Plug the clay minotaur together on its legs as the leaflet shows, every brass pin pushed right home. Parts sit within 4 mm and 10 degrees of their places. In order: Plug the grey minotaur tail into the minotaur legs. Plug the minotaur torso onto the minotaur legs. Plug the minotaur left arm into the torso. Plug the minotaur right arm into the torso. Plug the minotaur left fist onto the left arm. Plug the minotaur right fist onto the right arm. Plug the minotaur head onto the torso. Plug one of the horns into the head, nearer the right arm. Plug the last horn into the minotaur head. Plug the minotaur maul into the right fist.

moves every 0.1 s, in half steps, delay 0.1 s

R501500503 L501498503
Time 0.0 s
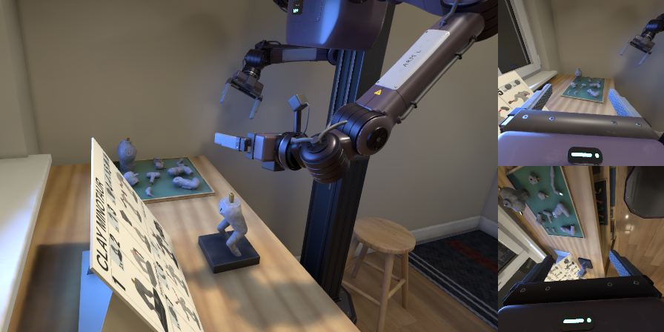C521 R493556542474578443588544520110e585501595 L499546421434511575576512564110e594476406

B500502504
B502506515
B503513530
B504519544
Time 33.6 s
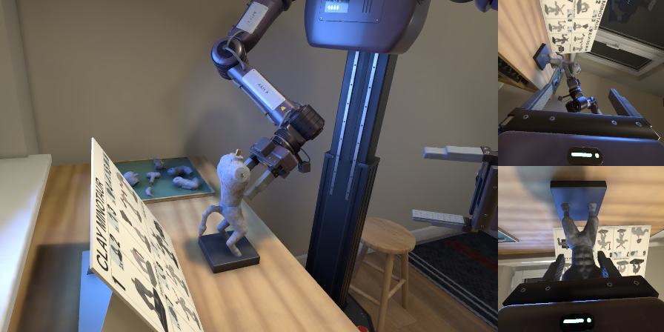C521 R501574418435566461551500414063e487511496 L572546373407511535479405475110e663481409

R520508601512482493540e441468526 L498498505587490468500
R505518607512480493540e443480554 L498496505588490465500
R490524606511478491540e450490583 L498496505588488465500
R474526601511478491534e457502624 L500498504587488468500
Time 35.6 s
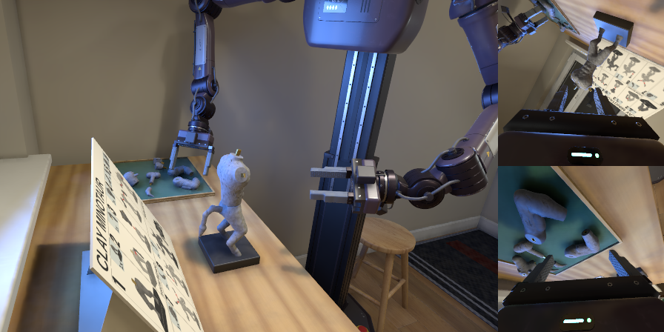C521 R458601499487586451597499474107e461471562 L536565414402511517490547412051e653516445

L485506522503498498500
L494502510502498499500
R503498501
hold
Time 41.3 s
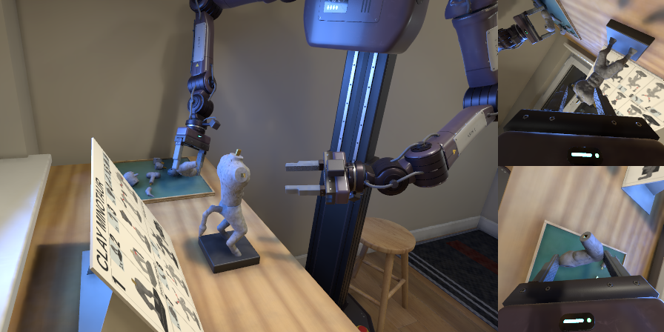C521 R458597491490586451440455434084e461471562 L524568424403518514497554416051e647520453

R526464428486502471500 L416508556514492483500
R529458420485502469500 L417506557514494483500
R531458419486502467500 L419508556514494483500
R529458420488502466500 L419508556514492483500
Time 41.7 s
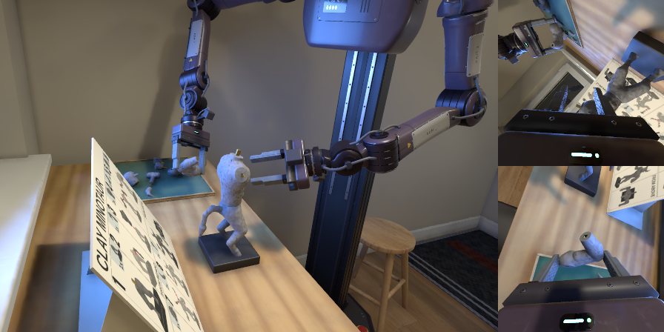C521 R463590475507581442429464440084e460472560 L504570437405529512509563422051e636525460

R528458423488502466500 L418508555514492483500
R527462433488500470500 L418508555514492483500
R520468445492500477500 L421510551512492484500
R515478462496500484500 L430512539509494488500
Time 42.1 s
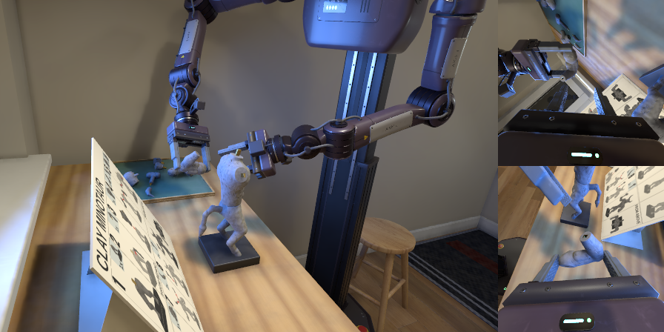C521 R468582459526572435421477443084e459475555 L485572449409539510522569431051e620528467

R511486475497500490500 L444512527505496493500
R506492490497500495500 L462512514503498496500
R505496497499500498500 L480508504e474500487
L494502501e490502483
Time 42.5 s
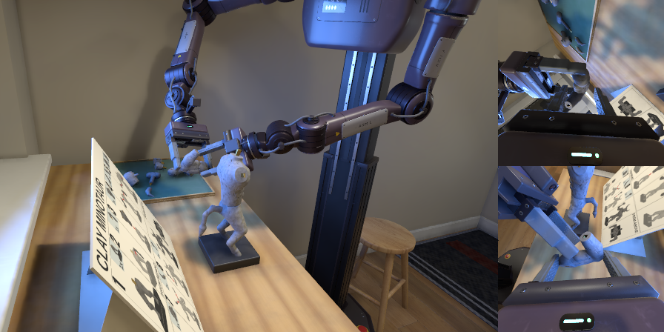C521 R470580455531568434420482443084e458476553 L473575454410544510527570434051e608527469

L502500499e498502485
Le499502489
hold
hold
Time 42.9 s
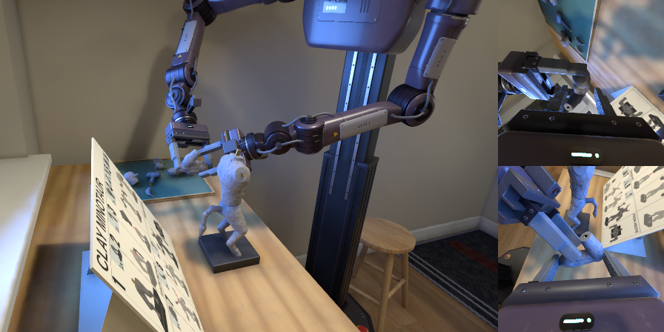C521 R470580454531569434420482443084e458476553 L473576454411544510527570434051e607528466

L492506502
L481514503
L475516505498500501500e469496481
L475512505e470496471
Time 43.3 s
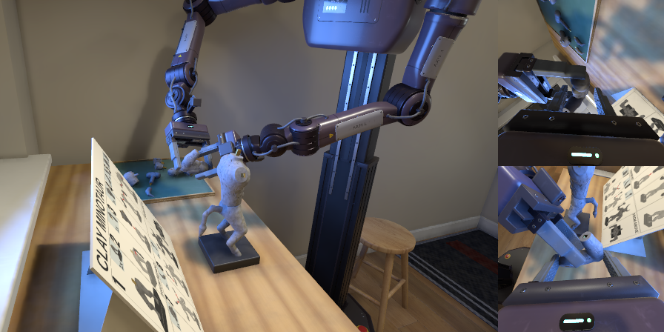C521 R470580455531569434420482443084e458476553 L469578454410543510527570434051e604528466

L480510502e474496473
L487506501e480498481
Le488498491
hold
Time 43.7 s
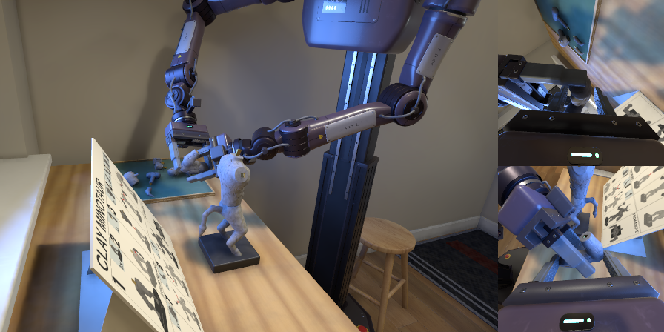C521 R470580454531569434420482443084e458476553 L465580455410543509527570433051e599527460

hold
L503500501500500500460
L503500501500500500460
L502498499500500500460
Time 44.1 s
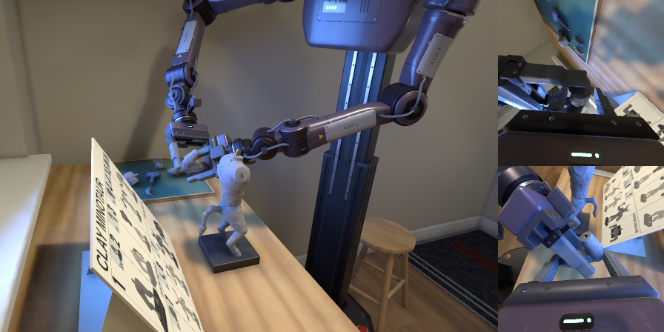C521 R470580455531569434420482443084e458476553 L465580455410543509527570433051e599527460

hold
L503498501500500500460
hold
R503496501500500500513
hold
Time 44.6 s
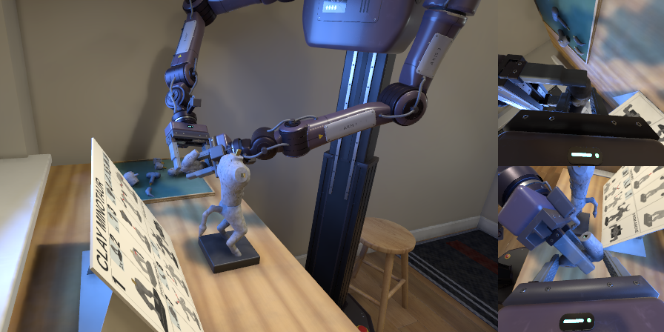C521 R470580454531569434420482444084e458476553 L465580455410544509527570433032e599527460

L504498500
hold
hold
hold
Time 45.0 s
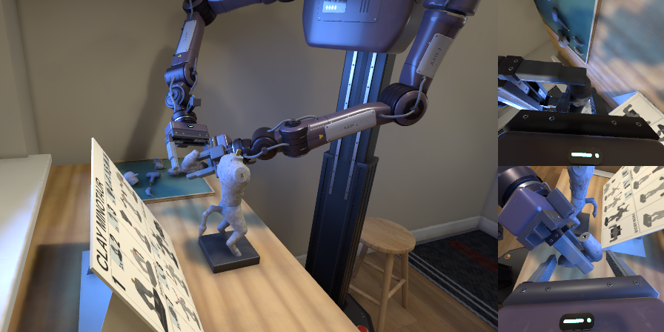C521 R470579454531569434420482444097e458476553 L465580455411544509527570433032e599527460

R501494506
R495484516
R491472525
R487464535
